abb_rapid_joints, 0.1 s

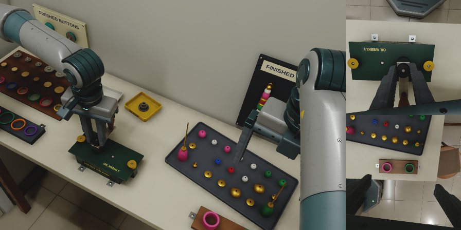R joints 143 58 -115 86 -64 113 -153, 523 -474 293, 0 0 -100, 0 -100 0, 128. L joints 108 14 -89 108 108 -90 -69, 484 -30 96, 0 0 -100, -29 96 0, 26. Torso joints 560. Camera 136 -456 822, 57 31 -76, 55 -83 7
T_ROB_R: MoveAbsJ [143.0,57.6,-114.9,85.7,-64.4,112.9,-152.9], vmax, fine, tool0;
T_ROB_R: g_MoveTo 128.0;
T_ROB_L: MoveAbsJ [108.2,13.6,-89.0,107.6,108.4,-89.8,-69.0], vmax, fine, tool0;
T_ROB_L: g_MoveTo 26.5;
Set_torso [559.6];

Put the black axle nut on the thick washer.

T_ROB_R: MoveAbsJ [143.0,57.6,-114.9,85.6,-64.4,112.9,-152.9], vmax, fine, tool0;
T_ROB_L: MoveAbsJ [104.9,13.7,-85.2,107.7,106.4,-93.1,-105.0], vmax, fine, tool0;
T_ROB_L: g_MoveTo 16.5;
